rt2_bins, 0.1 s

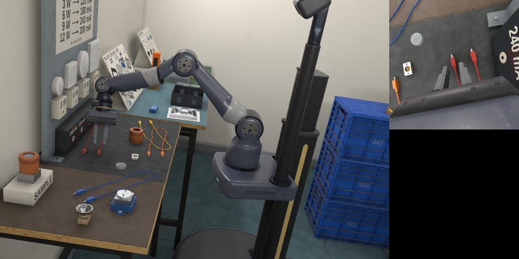R 652 -8 41, 3 50 -87, 100 -6 0, 26. Base. Camera 595 1465 704, -19 -91 -36, -98 16 13

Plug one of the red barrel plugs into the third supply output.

0 128 129 127 128 128 128 196 128 128 128
